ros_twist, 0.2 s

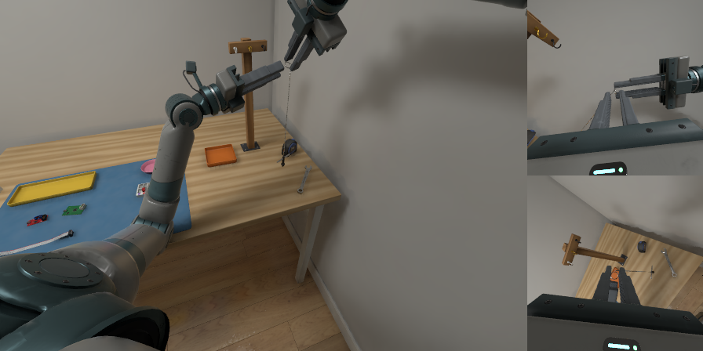R 711 284 429, 47 50 -73, -24 -72 -65, 18. L 676 312 410, 85 -48 20, -46 -51 73, 20. Camera 129 44 582, 66 37 -66, 49 -87 0

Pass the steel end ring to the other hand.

right_twist: {linear: {x: 0.000, y: 0.000, z: 0.000}, angular: {x: 0.00, y: 0.00, z: 0.00}}
right_gripper: {position: 0.009}
left_twist: {linear: {x: 0.016, y: -0.011, z: 0.008}, angular: {x: 0.00, y: 0.00, z: 0.00}}
left_gripper: {position: 0.020}
